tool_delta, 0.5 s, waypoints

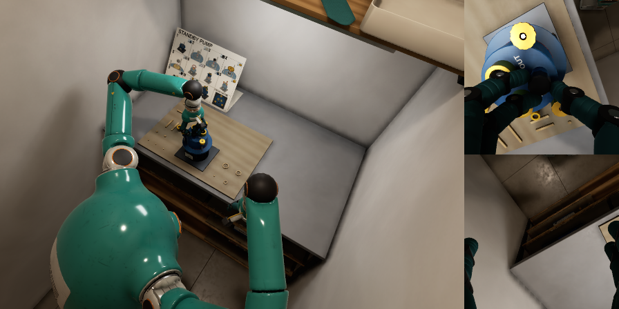R 123 786 297, 0 100 0, -49 0 87, 126, tips 0 -75 146, 12 74 147, -12 74 147. L -64 948 764, 0 100 0, -87 0 -50, 13, tips 0 17 145, 12 -20 147, -12 -7 144. Base. Camera 1145, 9 82 57, 99 -11 0

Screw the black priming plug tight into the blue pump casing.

R500499500500500500500 L505499499500500500516t500505500i500498500m500481503 B500500500
